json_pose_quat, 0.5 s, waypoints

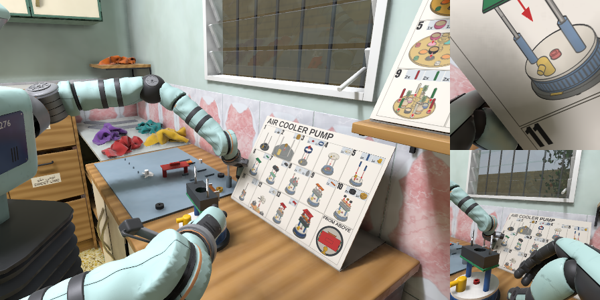R 568 -114 164, -30 69 -66, 65 65 39, 12, tips 13 27 105, 18 51 106, 4 52 105. L 634 383 23, 0 0 -100, -46 -89 0, 3, tips 13 -30 104, 18 -43 105, 2 -49 106. Base. Camera 647 -561 464, -7 95 -32, 100 7 -1
{"right": {"position": [0.568, -0.114, 0.164], "rotation": [0.272, -0.279, -0.867, -0.312], "gripper": 0.012, "thumb": [0.013, 0.027, 0.105], "index": [0.018, 0.051, 0.106], "middle": [0.004, 0.052, 0.105]}, "left": {"position": [0.634, 0.383, 0.023], "rotation": [0.001, 0.972, -0.236, -0.001], "gripper": 0.003, "thumb": [0.013, -0.030, 0.104], "index": [0.018, -0.043, 0.105], "middle": [0.002, -0.049, 0.106]}, "base": [0.000, 0.000, 0.000]}

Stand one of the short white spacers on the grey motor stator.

{"right": {"position": [0.568, -0.113, 0.165], "gripper": 0.013, "thumb": [0.012, 0.026, 0.104], "middle": [0.003, 0.051, 0.105]}, "left": {"position": [0.634, 0.383, 0.093], "rotation": [0.001, 0.972, -0.237, 0.000], "gripper": 0.000, "thumb": [0.014, -0.038, 0.102], "index": [0.018, -0.039, 0.103], "middle": [0.003, -0.042, 0.103]}}
